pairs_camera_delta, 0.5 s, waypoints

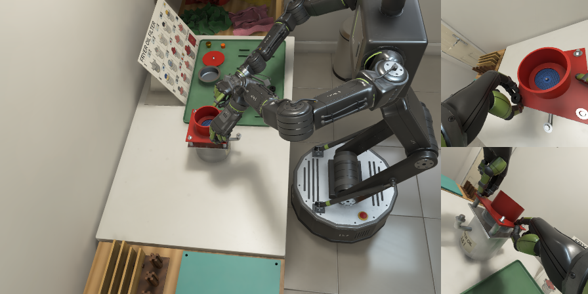R 0 -153 1588, -38 78 50, -70 11 -71, 0, tips 33 78 94, 29 111 121, 6 40 64, -10 38 58, -22 38 55. L 9 -39 1445, 10 57 82, 85 -47 23, 26, tips 17 -26 124, 23 -67 125, 6 -67 125, -10 -40 64, -22 -39 57. Base. Camera 2087, -9 -57 -82

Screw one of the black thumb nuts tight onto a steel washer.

R: position x=+1 y=+1 z=+4 rotation rx=+0.4 ry=+0.8 rz=-0.4 thumb thumb_x=+1 thumb_y=+0 thumb_z=+0 index index_x=+0 index_y=-9 index_z=+3 middle middle_x=+0 middle_y=-1 middle_z=+0 ring ring_x=+0 ring_y=+0 ring_z=+1 little little_x=+0 little_y=+0 little_z=+0 | L: position x=-1 y=-1 z=+0 rotation rx=-6.1 ry=-32.2 rz=-46.7 grip=-18 thumb thumb_x=-2 thumb_y=-4 thumb_z=+0 index index_x=+0 index_y=+4 index_z=+0 middle middle_x=+1 middle_y=+4 middle_z=+0 ring ring_x=+0 ring_y=+0 ring_z=+2 little little_x=+1 little_y=+0 little_z=+3 | base forward=+0 left=+1 turn_left=+0.0
